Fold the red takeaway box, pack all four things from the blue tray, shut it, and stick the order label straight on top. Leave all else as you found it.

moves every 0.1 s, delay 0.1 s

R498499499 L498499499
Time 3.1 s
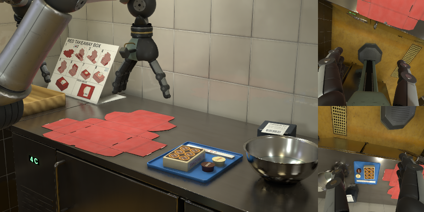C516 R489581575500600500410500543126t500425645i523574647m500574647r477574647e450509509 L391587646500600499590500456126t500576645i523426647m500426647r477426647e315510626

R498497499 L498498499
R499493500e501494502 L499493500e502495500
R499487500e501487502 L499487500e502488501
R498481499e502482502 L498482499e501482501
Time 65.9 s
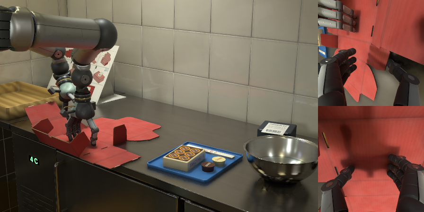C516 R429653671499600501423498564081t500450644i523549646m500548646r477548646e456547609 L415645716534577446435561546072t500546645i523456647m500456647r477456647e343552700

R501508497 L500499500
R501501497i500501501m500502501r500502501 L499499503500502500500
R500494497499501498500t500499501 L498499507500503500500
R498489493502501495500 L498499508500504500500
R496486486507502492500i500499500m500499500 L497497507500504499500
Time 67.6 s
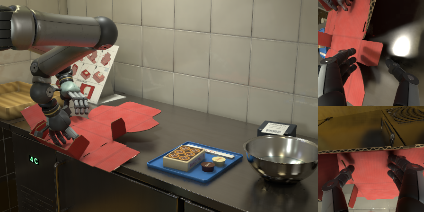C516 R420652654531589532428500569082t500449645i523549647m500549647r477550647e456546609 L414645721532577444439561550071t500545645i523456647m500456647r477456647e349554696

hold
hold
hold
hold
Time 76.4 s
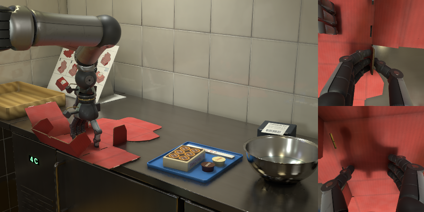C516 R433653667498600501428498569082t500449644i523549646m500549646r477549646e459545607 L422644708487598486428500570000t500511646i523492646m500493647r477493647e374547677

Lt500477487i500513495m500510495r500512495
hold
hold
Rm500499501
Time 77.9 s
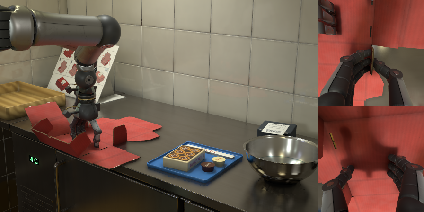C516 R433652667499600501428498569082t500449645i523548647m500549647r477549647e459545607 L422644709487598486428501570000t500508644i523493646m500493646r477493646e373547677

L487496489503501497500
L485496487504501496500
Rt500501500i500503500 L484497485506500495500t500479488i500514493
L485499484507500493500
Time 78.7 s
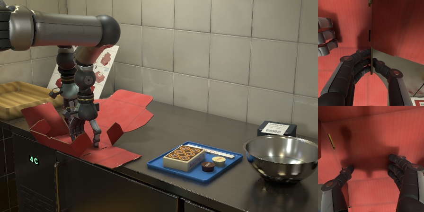C516 R432653667498600501427498568082t500449645i523549646m500548646r477550646e459545607 L414641702507599508428499570000t500508644i523492647m500493646r477495645e344537702

Rr500499501 L485515484510501489500
L485519485510501490500
Rt500501501 L488518488507500494500
Rr500498501
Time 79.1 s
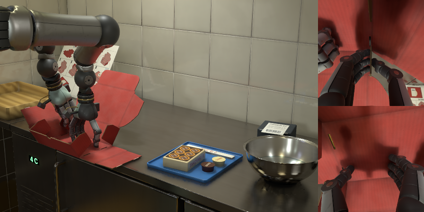C516 R432653667498600501427498568082t500449645i523550647m500549646r477550647e458545607 L410642696525593526428500570000t500507644i523491648m500493646r477494646e334539706

hold
Rt500502501
Rr500497501
L495511497498499502500t500483492i500513494m500509497r500509497
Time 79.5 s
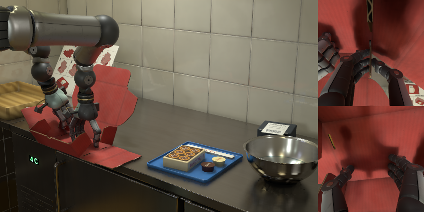C516 R432653667498600501427498568082t500449645i523550647m500549647r477550647e458545607 L409643695527592529428500569000t500507643i523491648m500493646r477494646e333540706

Ri500501501 L492511495498497504500t500485493i500512494m500507497r500507497
L492512494497496506500t500487494i500511495r500507497
Rr500496501 L495511494496495506500i500510495m500507497
Ri500501500 L497513495496495507500t500488495i500508496m500506498
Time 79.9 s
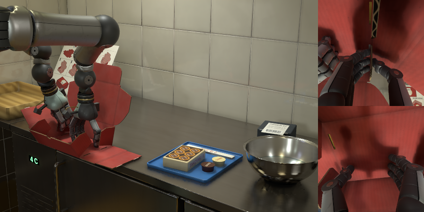C516 R432653667498600501427498568082t500449645i523549647m500549647r477550647e458545607 L407645694523593528425499566000t500507644i523491648m500492646r477493646e335541706

L499516497495495509500r500508497
L500517499495496508500t500489495
Rr500495500 L501518501495497507500e514507493
L501514502i500507497
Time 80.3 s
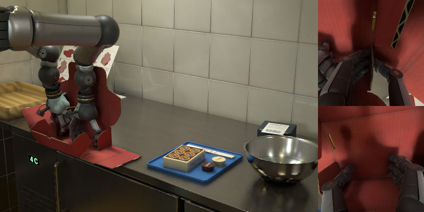C516 R432653667499600501427498568082t500449645i523549647m500549647r477550647e458545607 L407649692512597523421495562000t500508644i523492647m500492646r477493646e340543703

Rt500503500 L500511502t500489495i500507498m500505498r500506498
Rm500501500 L499511502499500501500
hold
Rm500501501r500495501
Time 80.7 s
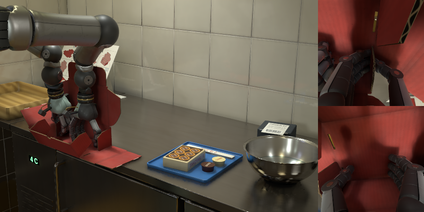C516 R432653667499600501427498568082t500449645i523549646m500549646r477550646e458545607 L407650692509597520421495561000t500509644i523493646m500493646r477493646e342543702

Ri500500501
Rr500494501
R502509497t500503501
R502500496
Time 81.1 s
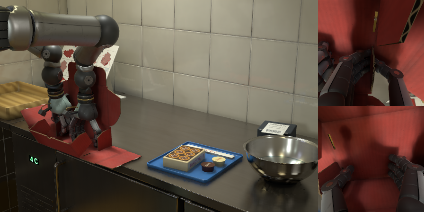C516 R432653667498600501427498568082t500449645i523550647m500549647r477550647e458545607 L407650692509597520421495561000t500509644i523493646m500493645r477493646e342544702

R498487494499501497500
R493471493501499496500t500499500r500497500
R489459491504495496500t500497500r500503500e509471493
R488457488504491496500i500500499m500500499r500505499
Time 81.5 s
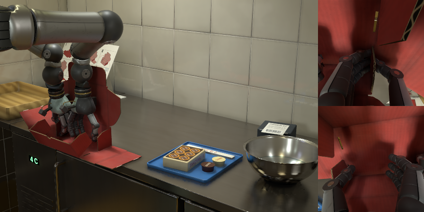C516 R431644665502600502426500567081t500451645i523550647m500550647r477545647e460541605 L407650692509598520421495561000t500509644i523494645m500493645r477494646e342543702

R490458488504486496500t500495499i500502499m500502499r500507499
R496464488504483497500t500498500i500501500m500500499r500503500
R500471488503482498500t500496500i500504500m500504500r500505500
R501479488503481498500t500501500i500499500m500499500r500499500
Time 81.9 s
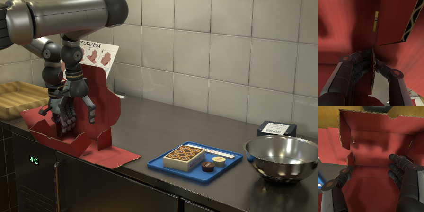C516 R428627659506599511413500549085t500448645i523551647m500550646r477551647e465528600 L407650692509598520421495561000t500509644i523494645m500493645r477494646e342543702

R503487487504481499500t500497500i500502500m500503500r500502500
R504493486505482501500t500499500i500499500m500499500r500499500
R507496485506482502500t500496500i500504500m500504500r500504500
R509498484506482502500t500498500i500501500m500501500r500501500e518500462
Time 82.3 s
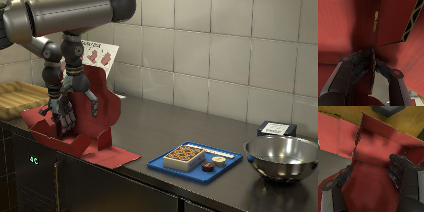C516 R429621653502598519403498523088t500446645i523552647m500552647r477552647e471524589 L407650692509598520421495561000t500509644i523494645m500493645r477494646e342543702

R511498483507482502500t500497500i500504500m500504500r500504500e517502458
R512498482507481502500t500499500i500500499m500501500r500501500e516502454
R512499482506482502500t500497500i500503500m500503500r500503500e513505456
R512499483506482502500t500498500i500501500m500499500r500500499e510507457
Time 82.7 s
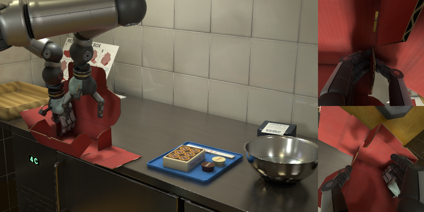C516 R434620646493596529400494495093t500444645i523554646m500555647r477555647e479524571 L407650692509598520421495561000t500509644i523494645m500493645r477494646e342543702

R512500484506482502500t500497500i500504500m500503500r500503500
R510500485507482502500i500500501m500501500r500501500
R509502486509483502500t500497500i500503500m500504500r500504500
R508505486512485502500i500499500m500501500r500500501
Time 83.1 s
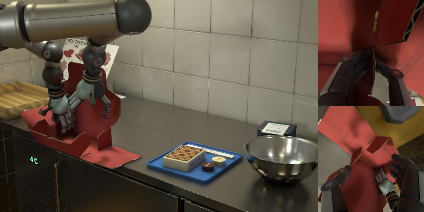C516 R439620639482592535406494468097t500442645i523557647m500556647r477557647e482527553 L408650692509598520421495561000t500509644i523494645m500493645r477494646e342543702

R506509487513486502500t500497500i500503500m500504500r500503500
R506512487514486502500i500501500m500501500r500501500
R506515488514486502500t500497500i500504500m500504500r500503500
R506518489514487502500i500501500m500501500r500501500
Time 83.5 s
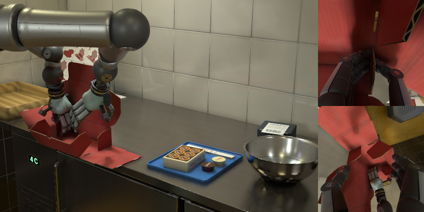C516 R443624633470583548415499448102t500439645i523558647m500559647r477559647e482534534 L408650692509598520421495561000t500509644i523494645m500493645r477494646e342543702

R506521489515487502500t500497500i500504500m500503500r500504500
R505522490515487502500t500494500i500507500m500506500r500506500
R503516493510491502500t500493500i500510500m500509500r500509500
R501506498504496501500t500494500i500509500m500509500r500508500
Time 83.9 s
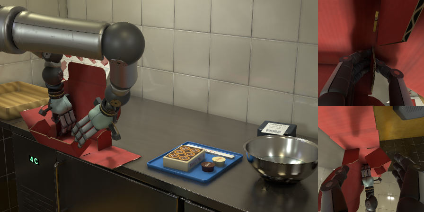C516 R445633628458571557426509433111t500434645i523564647m500564647r477564647e479540523 L408650692509598520421495561000t500509644i523494645m500493645r477494646e342543702

Rt500494500r500505500
Rm500502500
hold
hold
